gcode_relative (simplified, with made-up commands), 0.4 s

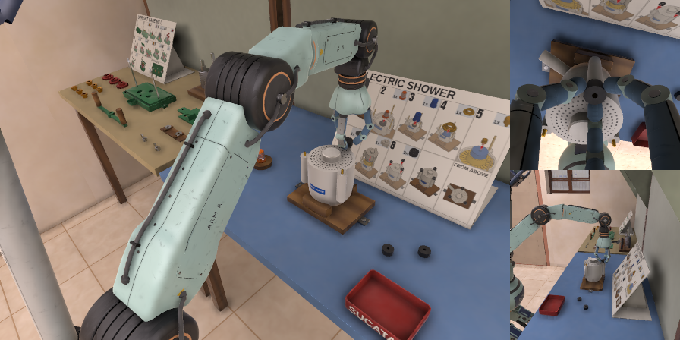R 596 10 172, 0 0 -100, -43 -90 0, 24, tips 0 -20 146, 17 10 146, -17 10 146. Camera -94 -310 658, 58 55 -60, 62 -77 -11

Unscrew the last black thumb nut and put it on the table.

G91 G1 X0.0 Y0.0 Z0.0 A0.1 B0.0 C35.6 S4.7
M100 (thumb) 0.0 16.1 -10.1
M100 (index) -22.2 -13.3 -16.1
M100 (middle) 23.6 -13.6 -16.8
